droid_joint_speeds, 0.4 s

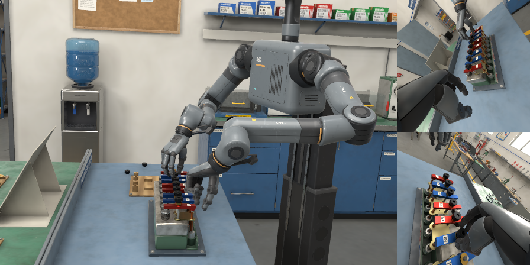R joints 11 45 -53 124 10 -62 41, 448 -79 180, 0 -2 -100, 89 45 -1, 25, tips 17 26 124, 25 68 125, 6 67 125, -13 41 64. L joints 15 65 -24 103 90 -58 -60, 539 300 217, 17 4 -98, -25 97 0, 13, tips 16 -26 123, 25 -67 125, 6 -43 74, -13 -40 67. Torso joints 891. Base. Camera 1129 1417 719, -44 -87 -23, -89 45 5

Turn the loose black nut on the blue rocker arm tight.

[0.86, 0.56, -0.36, -0.15, 2.09, 0.67, -2.19, 0.74, 0.000, 0.000, 0.000, 0.000, 0.000, 0.000, 0.000, 0.000, 0.000, 0.000, 0.000, 0.000, 0.00, 0.00, 0.01, 0.00, 0.01, 0.00, -0.01, 0.87, 0.000, 0.000, 0.000, 0.000, 0.000, 0.000, 0.000, 0.000, 0.000, 0.000, 0.000, 0.000, -0.002, 0.000, 0.000, 0.000]
